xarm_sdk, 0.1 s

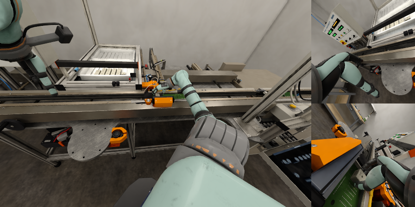R 405 -548 120, 26 4 -96, 66 72 21, 27, tips 12 18 104, 17 57 106, 3 57 105. L 461 -84 408, 0 0 -100, -100 0 0, 81, tips 13 10 103, 18 -89 104, 3 -90 105. Camera 97 -70 587, 39 -60 -70, -79 -61 8
right.set_servo_cartesian([405.4, -547.8, 119.8, 167.8, 9.5, 135.7])
right.set_gripper_position(282)
right.move_thumb(12.2, 17.5, 104.2)
right.move_index(17.2, 56.9, 105.5)
right.move_middle(3.1, 56.9, 105.1)
left.set_servo_cartesian([460.5, -84.3, 407.5, 179.9, 0.1, -89.9])
left.set_gripper_position(850)
left.move_thumb(12.7, 10.3, 103.3)
left.move_index(17.8, -89.0, 104.3)
left.move_middle(3.4, -89.5, 105.3)

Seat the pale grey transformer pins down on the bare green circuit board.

right.set_servo_cartesian([404.6, -547.9, 117.5, 167.8, 9.5, 135.7])
right.set_gripper_position(126)
right.move_thumb(13.2, 36.5, 99.2)
right.move_index(16.9, 44.4, 102.1)
right.move_middle(3.4, 50.6, 103.3)
left.set_servo_cartesian([460.3, -84.3, 407.6, 180.0, 0.0, -89.9])
